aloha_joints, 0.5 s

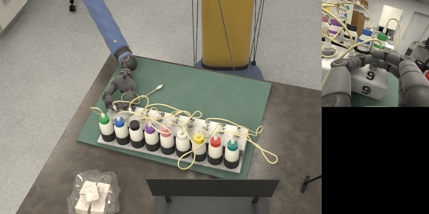R joints 66 61 -112 97 52 -35 148, 934 -476 93, 100 -7 -2, -7 -97 22, 0, tips 0 -11 160, 15 0 157, -15 14 162. Torso joints 785. Base. Camera 2120 -38 1548, -63 -13 -77, -10 99 -8
[1.159, 1.057, -1.955, 1.693, 0.914, -0.619, 2.584, 0.00, 0.000, -0.011, 0.160, 0.015, 0.000, 0.157, -0.015, 0.014, 0.162, 0.785, 0.000, 0.000, 0.000]

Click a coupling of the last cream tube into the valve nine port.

[1.163, 1.055, -1.969, 1.697, 0.940, -0.620, 2.577, 0.00, 0.000, 0.002, 0.150, 0.015, -0.005, 0.154, -0.015, -0.003, 0.153, 0.786, 0.000, 0.000, 0.000]
